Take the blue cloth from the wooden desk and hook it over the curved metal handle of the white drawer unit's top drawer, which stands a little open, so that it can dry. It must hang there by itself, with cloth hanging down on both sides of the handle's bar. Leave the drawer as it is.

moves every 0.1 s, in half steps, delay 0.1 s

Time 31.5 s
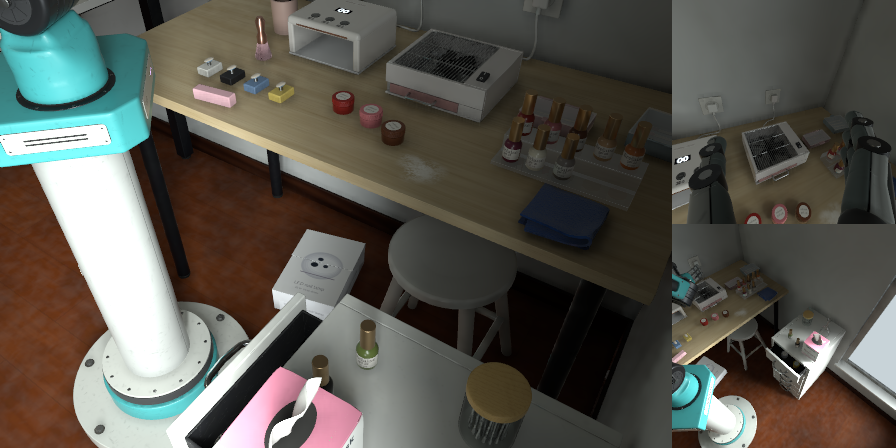C542 R503559500587524542547481414106t500436622i519562623m500562623r481562623

hold
R508508486494500498500t500502500i500499500m500499500r500499500
R522522469482502496500t500505502i500497501m500497501r500497501
R536536452474502495500t500503500i500497500m500497500r500497500
R545546436467502494500t500503501i500498500m500498500r500498500
R552554424459502493500t500510503i500495502m500495502r500495502
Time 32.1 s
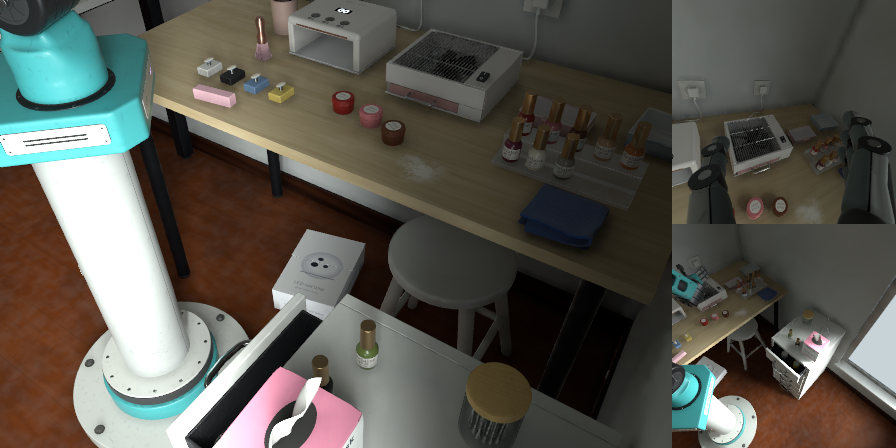C542 R509565491589527538545466417105t500440623i519559624m500559624r481559624

R556558419457502494500t500501499i500499499m500499499r500499499
R558560416455502495500t500501498i500497499m500497499r500497499
R558560416454502497500t500499498
R558560416456500498500t500503498i500496499m500496499r500496499
R558560416457500499500i500495500m500495500r500495500
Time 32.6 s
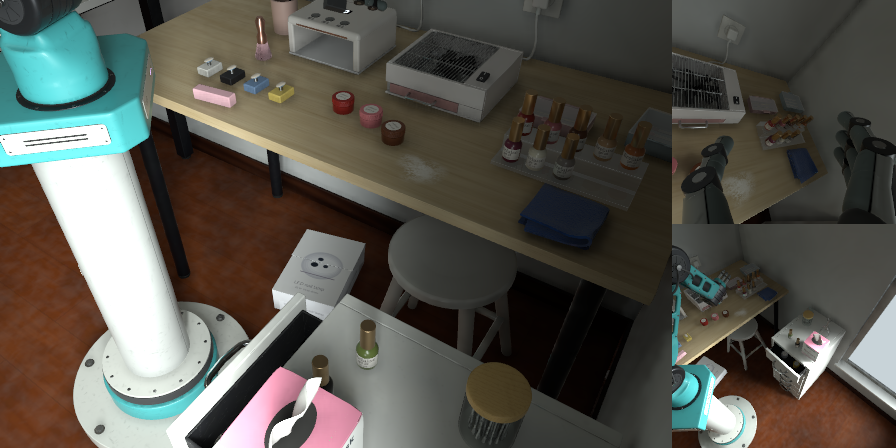C542 R523580470590535525542436436098t500443622i519556623m500556623r481556623

R558560416456498501500t500506500i500493500m500493500r500493500
R558560416456498504500t500508500
R558560416458498505500t500509500i500495500m500495500r500495500
R558560416458496505500t500509500i500495500m500495500r500495500
R558560416458496505500t500507500i500495500m500495500r500495500
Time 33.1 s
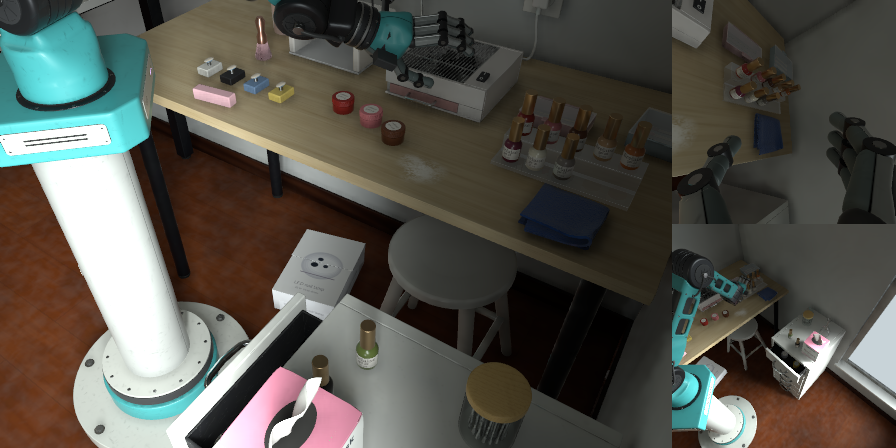C542 R541599443589545509546416472080t500452622i519547623m500547623r481547623

R560560417459494506500t500507500i500495500m500495500r500495500
R560560417460494509500t500507500i500493500m500493500r500493500
R559560419460494512500t500506500
R558568423461492510500t500506500i500495500m500495500r500495500
R556578432463492512500t500506500i500495500m500495500r500495500
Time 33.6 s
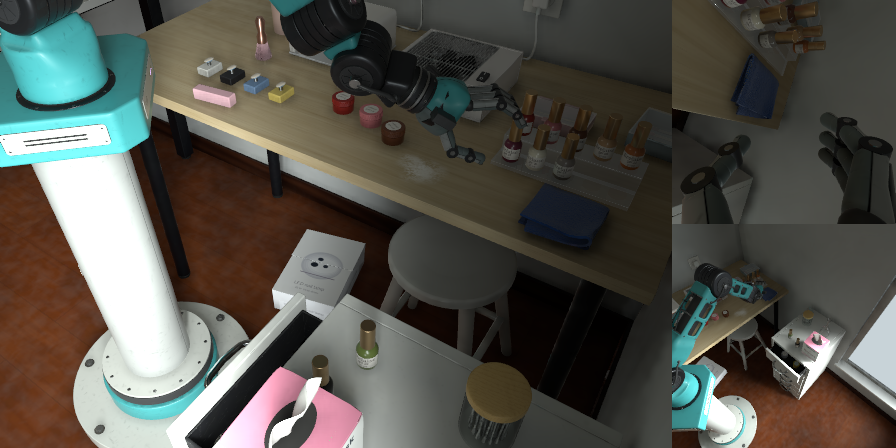C542 R558616420584554495554416509064t500461622i519539623m500539623r481539623

R552582447467492512500t500505500i500495500m500495500r500495500
R546580465471492511500t500499500i500495500m500495500r500495500
R536574477478494508500t500500499i500496500m500496500r500496500
R527560488485496506500t500501500i500499500m500499500r500499500
R517538495492498504500t500507499i500498500m500498500r500498500
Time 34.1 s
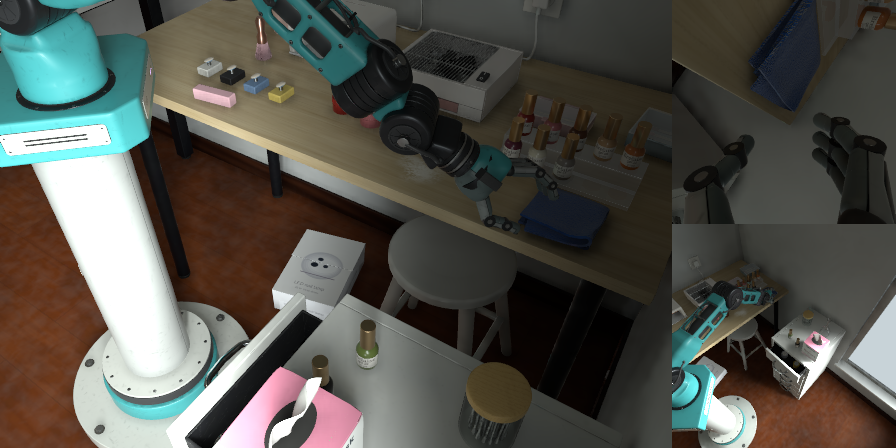C542 R570638408579560486560428534054t500464622i519533623m500533623r481533623

R506516499t500501500
Rt500502500
hold
hold
R510504503t500502500i500499500m500499500r500499500
R527510508t500505500i500497500m500497500r500497500
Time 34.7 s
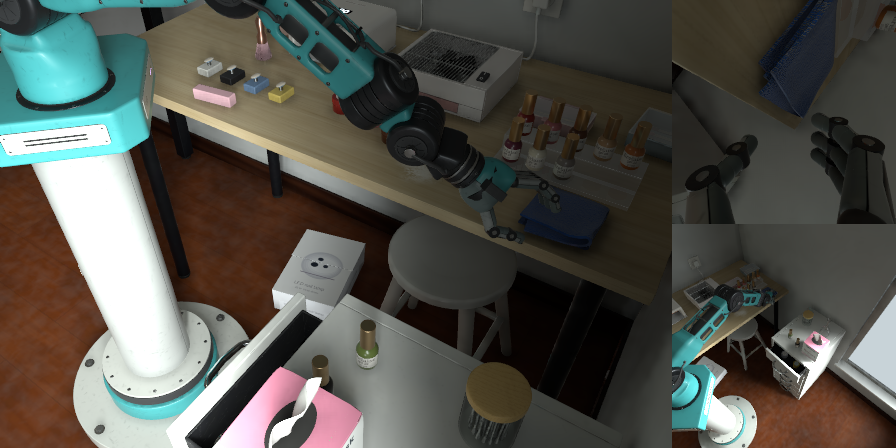C542 R571641408579560485561429536050t500467622i519532623m500532623r481532623

R536516513t500501500i500499500m500499500r500499500
R536514513498500499500t500505500i500497500m500497500r500497500
R525510507t500499500i500499500m500499500r500499500
R510504503t500499500
R502502501t500499500
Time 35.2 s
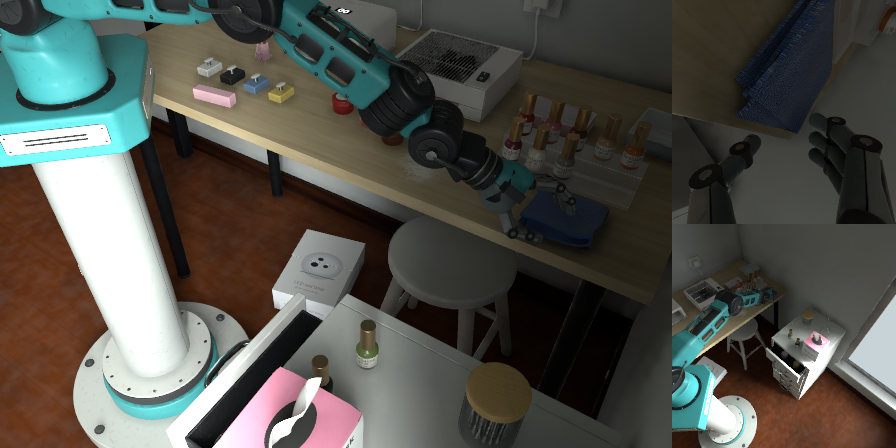C542 R579644410579560485561429536044t500471622i519530623m500530623r481530623

hold
hold
R500502500
R502506501
R503510502
R502512501
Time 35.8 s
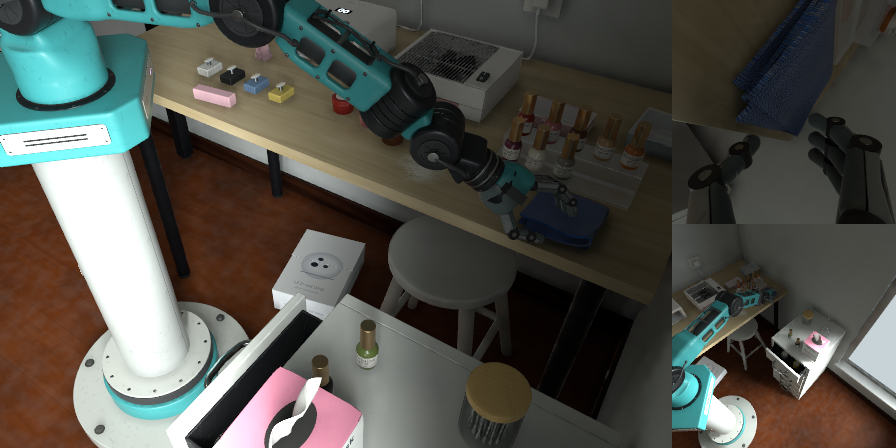C542 R579645410579560485561429536045t500470622i519530623m500530623r481530623

R500512500
R500512500
R500512500
R500498500
Rt500496501
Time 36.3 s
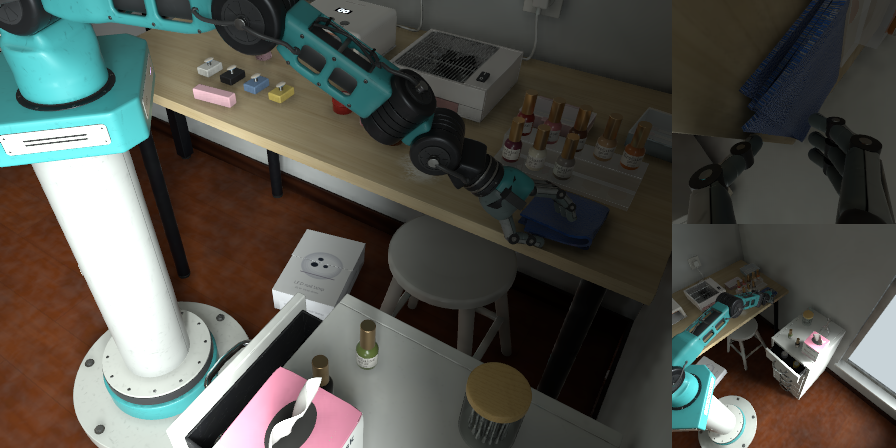C542 R579647410579560485560429537043t500472621i519530623m500530623r481530623

hold
Rt500498500
Rt500499500
hold
R500500503t500499500
R497500510502500501500
R498498516t500501500
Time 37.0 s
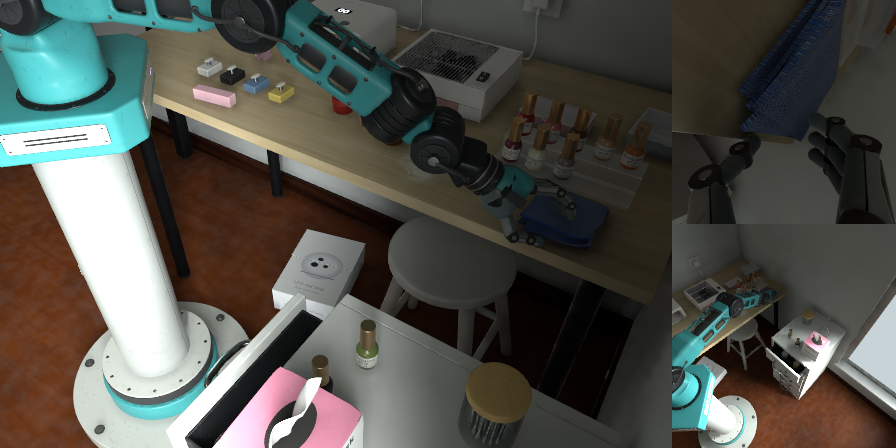C542 R579647411579560485561429536045t500470622i519530623m500530623r481530623

R503500515t500504500i500498500m500498500r500498500
R507500511t500510498i500495499m500495499r500495499
R507498508t500501500i500499500m500499500r500499500
R505496507t500502500i500497500m500497500r500497500
R504496508i500500501m500500501r500500501
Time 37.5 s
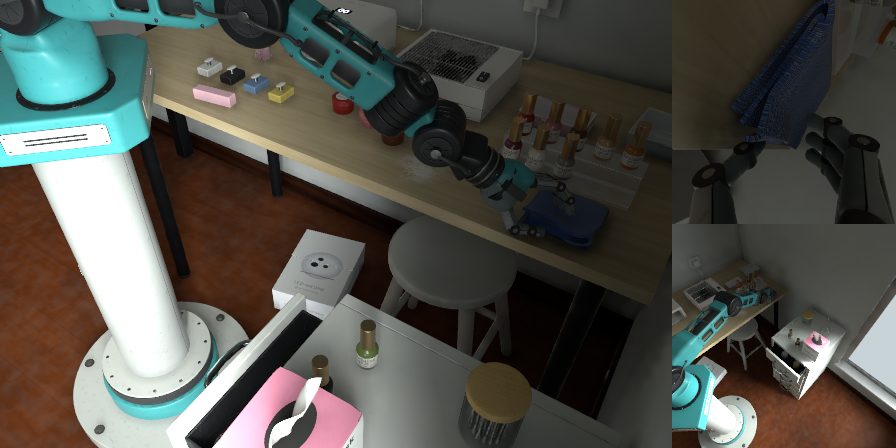C542 R580647414578560485561429536038t500475621i519527623m500527623r481527623

R504494508t500506499i500497500m500497500r500497500
R504492508t500502500i500498500m500498500r500498500
R503492505t500504501i500495500m500495500r500495500
R502494504t500504501i500495500m500495500r500495500
R502494504i500495500m500495500r500495500
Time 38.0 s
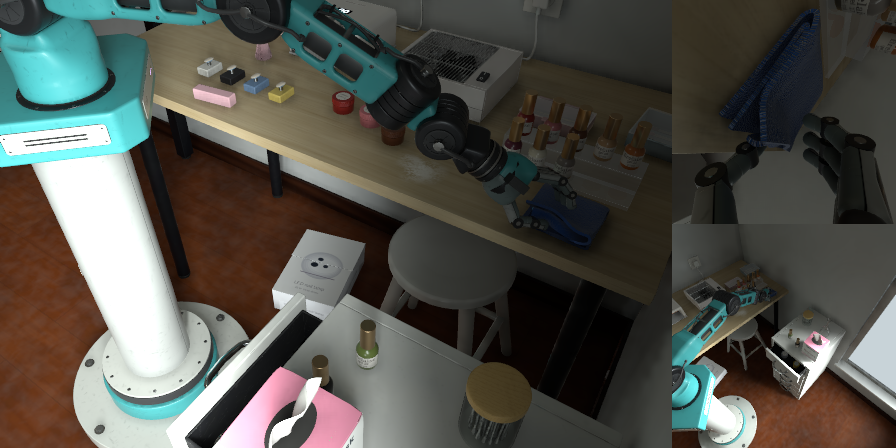C542 R581645416578560485561429536033t500477621i519524623m500524623r481524623

R502496504t500505500i500495500m500495500r500495500
Rt500504500i500495500m500495500r500495500
Rt500502500i500499500m500499500r500499500
R500500500t500507498i500497499m500497499r500497499
Rt500503500i500498500m500498500r500498500
Rt500505500i500495500m500495500r500495500
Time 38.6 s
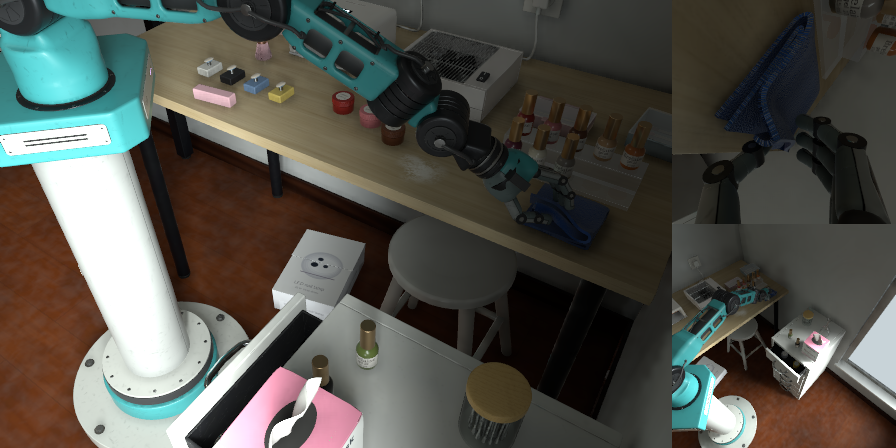C542 R582644417578560485561429536020t500483622i519518623m500518623r481518623

Rt500504500
Rt500504500i500495500m500495500r500495500
Rt500505500i500495500m500495500r500495500
Ri500495500m500495500r500495500
Rt500505500i500495500m500495500r500495500
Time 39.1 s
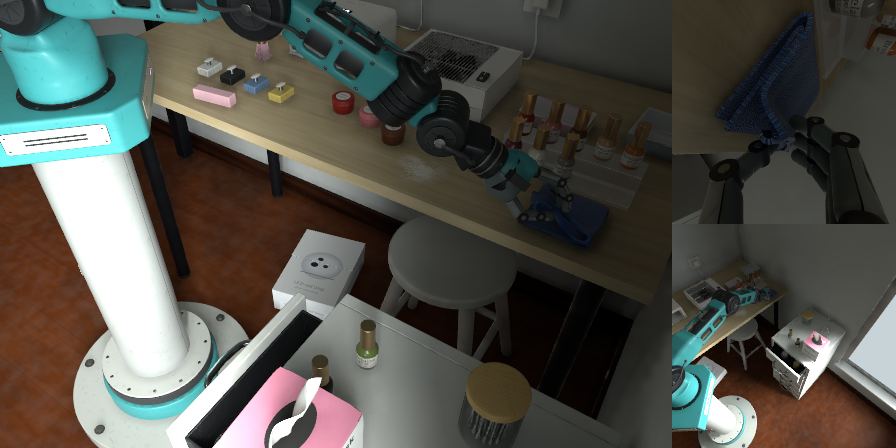C542 R582644417578560485561429536010t500488622i519512623m500513623r481512623

Rt500505500i500495500m500494500r500495500
Rt500506500i500495500m500494500r500495500
Rt500507499i500494500m500492499r500495500
Rt500502499i500494500m500491499r500495500
Ri500493499m500496498r500495500
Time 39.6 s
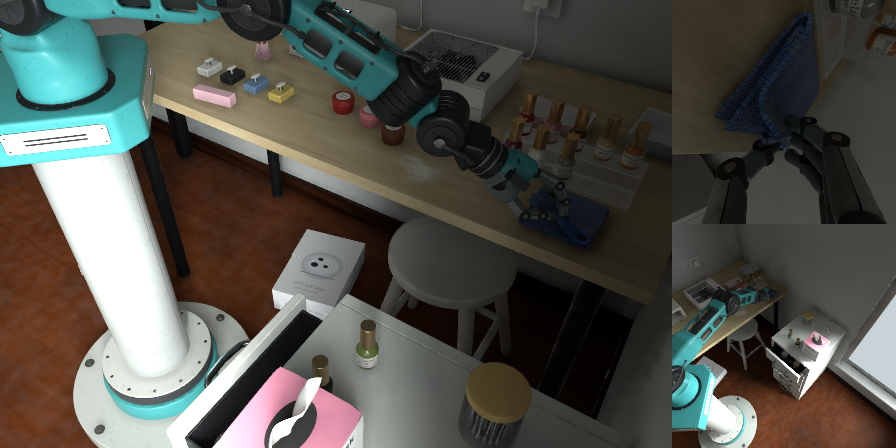C542 R582644417578560485561429536005t500491623i519507624m500510625r481505623

Rt500507497i500496498m500493497r500498499
Rt500518492i500492496m500489495r500495497
Rt500526486i500489494m500484493r500491495
Rt500528483i500487493m500482492r500490495
Rm500481491r500493496
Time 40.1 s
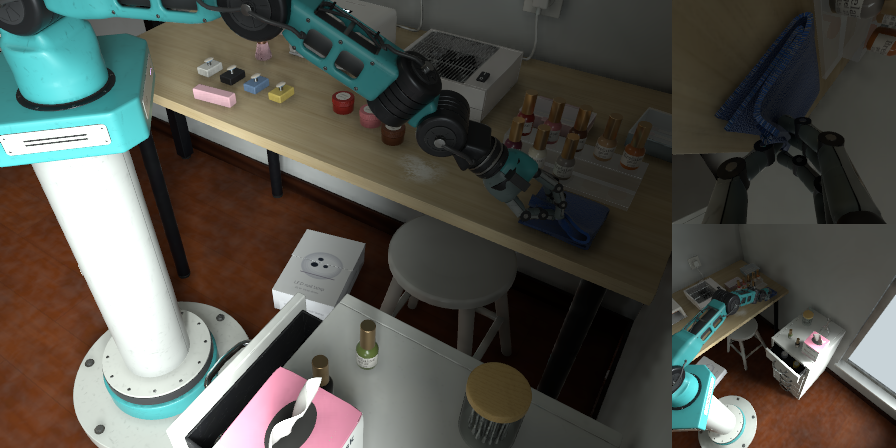C542 R582644417578560485561429536002t500493623i519502623m500510625r481496620

hold
Rr500499499
hold
R502490501
R505468507
R509446512
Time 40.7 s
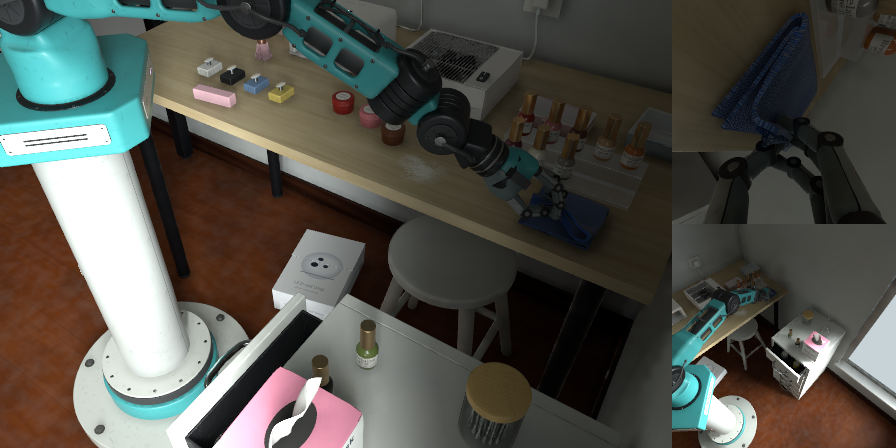C542 R582642417579560485561429536002t500494622i519501622m500511625r481491617

R509434515
R507428513502502501500
R503428512505504504500
R499428512506506505500
R494428511508508506500
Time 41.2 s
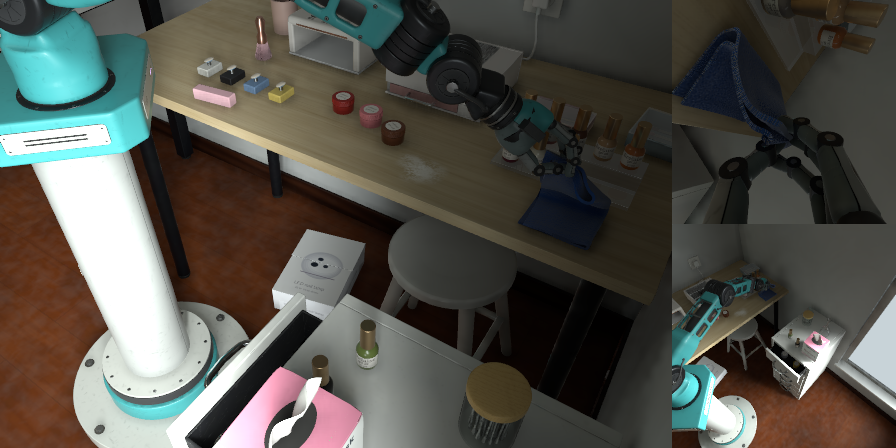C542 R584624421577562485563429533002t500494622i519501622m500511625r481491617

R489428511509510507500
R480430512509512507500
R472434513509516507500
R466436511509522507500
R460440512509524507500
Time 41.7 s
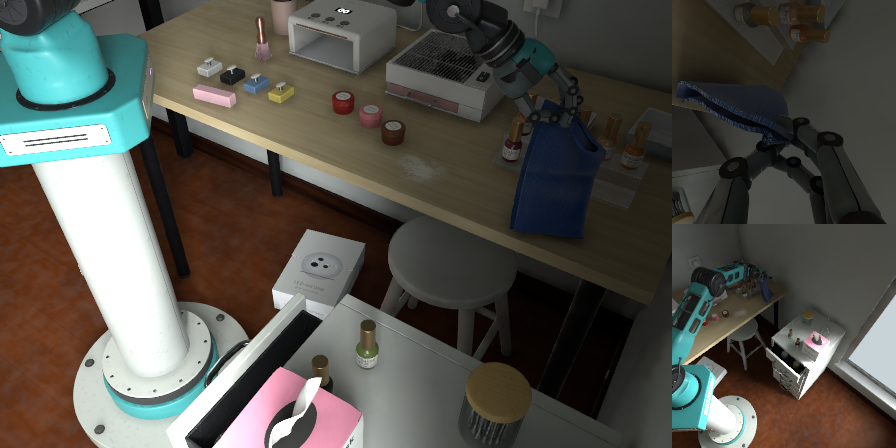C542 R579606424572567483569431521002t500495622i519500622m500511625r481491617

R454444513511526509500
R454448513509526507500
R460456512508524506500
R470468509506518505500t500523485
R485484503503510502500
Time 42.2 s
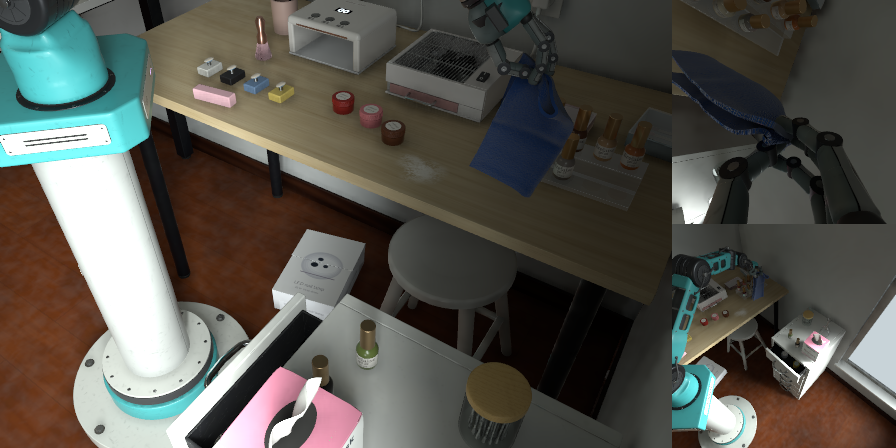C542 R567590427562574473576435495002t500495622i519500622m500512625r481491617

hold
hold
hold
hold
hold
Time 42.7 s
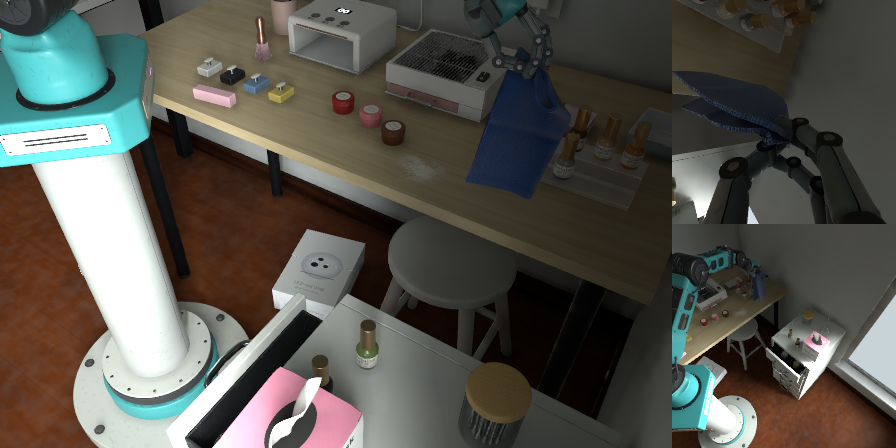C542 R565589427561574472576435493002t500495622i519500622m500512625r481491617

hold
hold
hold
hold
hold
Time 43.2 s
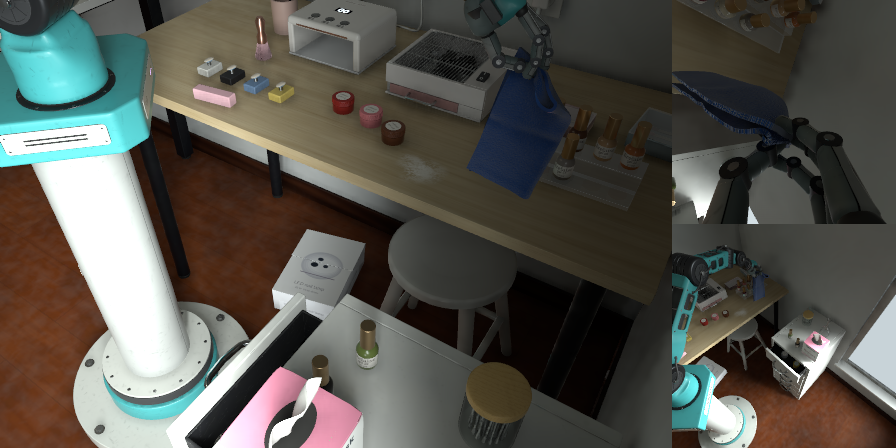C542 R565589427561574472576435493002t500495622i519500622m500512625r481491617

hold
hold
hold
hold
hold
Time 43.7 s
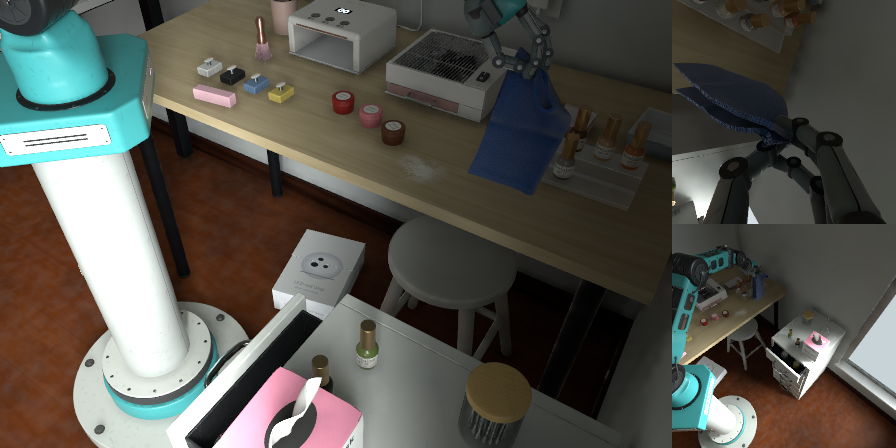C542 R565589427561574472576435493002t500495622i519500622m500512625r481491617

hold
hold
hold
hold
hold
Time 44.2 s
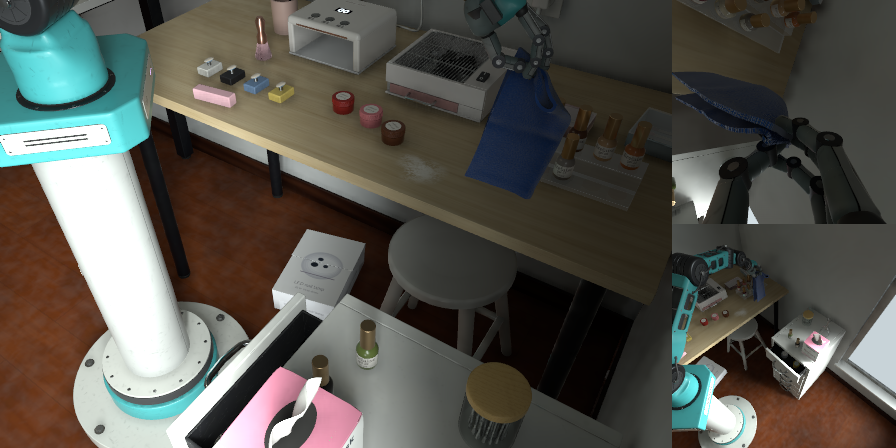C542 R565589427561574472576435493002t500495622i519500622m500512625r481491617

hold
hold
hold
hold
hold
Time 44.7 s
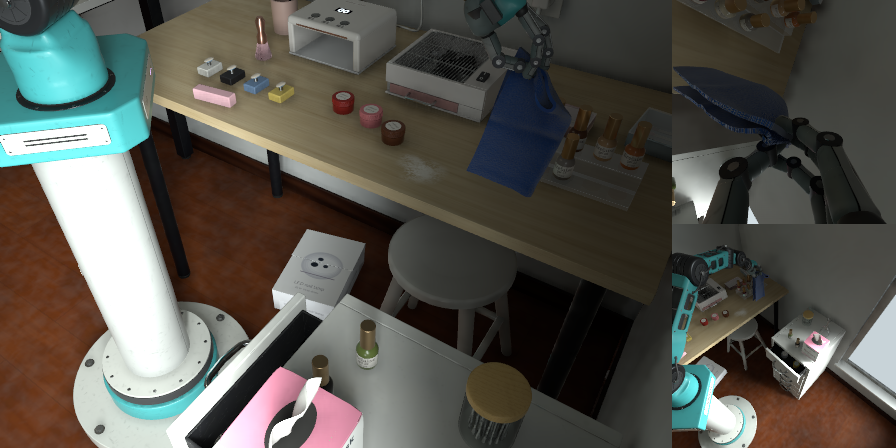C542 R565589427561574472576435493002t500495622i519500622m500512625r481491617

hold
hold
hold
hold
hold
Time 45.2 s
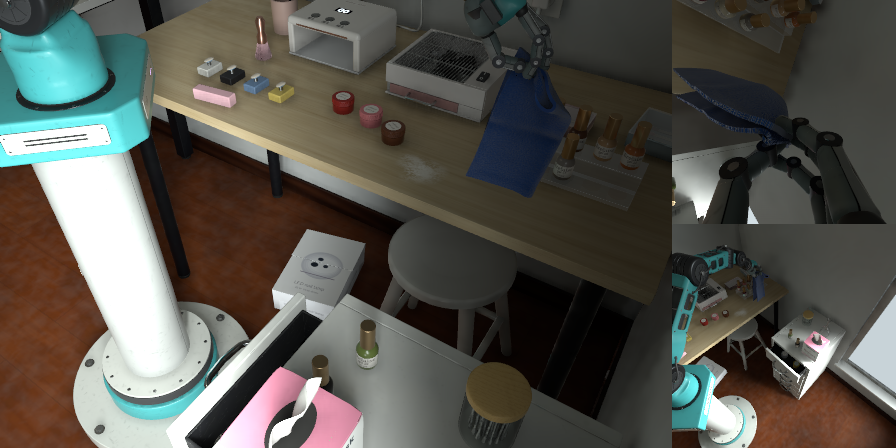C542 R565589427561574472576435493002t500495622i519500622m500512625r481491617

hold
hold
hold
hold
hold
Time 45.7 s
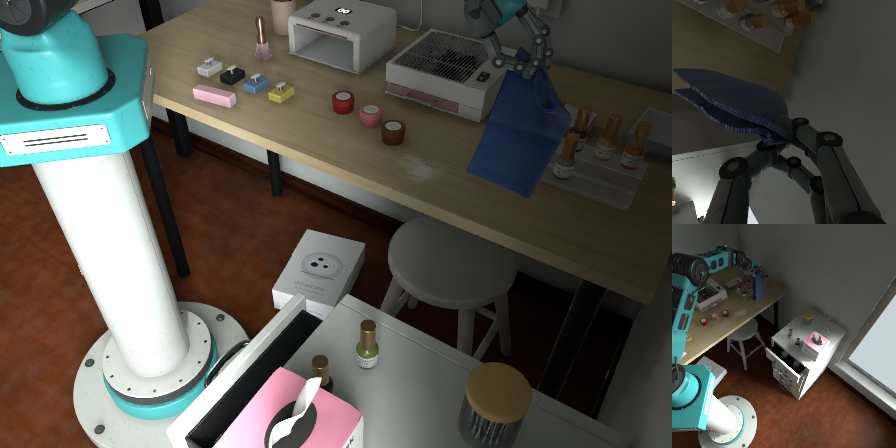C542 R565589427561574472576435493002t500495622i519500622m500512625r481491617

hold
hold
hold
hold
hold
